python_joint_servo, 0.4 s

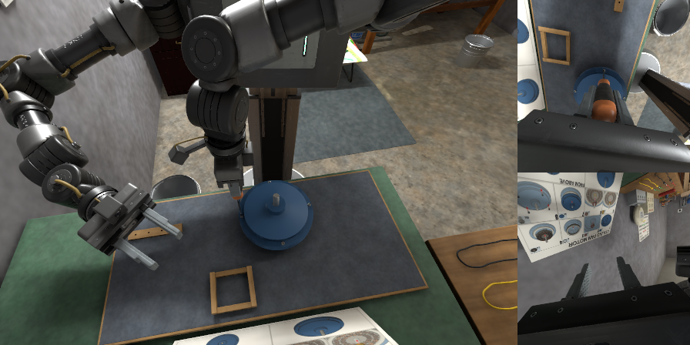R joints 69 58 -83 108 0 12 75, 602 -167 275, 47 88 -6, -88 47 0, 46. L joints 119 -12 -110 94 -61 26 -65, 439 -73 213, 0 0 -100, -99 -13 0, 29. Torso joints 775. Base. Camera 736 9 672, -58 -6 -81, -5 100 -4
right.servo_j([1.201, 1.011, -1.441, 1.880, 0.000, 0.217, 1.313])
right.gripper.move(0.046)
left.servo_j([2.079, -0.209, -1.929, 1.644, -1.069, 0.461, -1.128])
left.gripper.move(0.029)
torso.move(0.775)
base.move(0.000, 0.000, 0.000)

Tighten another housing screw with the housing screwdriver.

right.servo_j([1.200, 1.009, -1.441, 1.874, 0.000, 0.221, 1.314])
left.servo_j([2.081, -0.221, -1.960, 1.645, -1.032, 0.456, -1.302])
left.gripper.move(0.000)
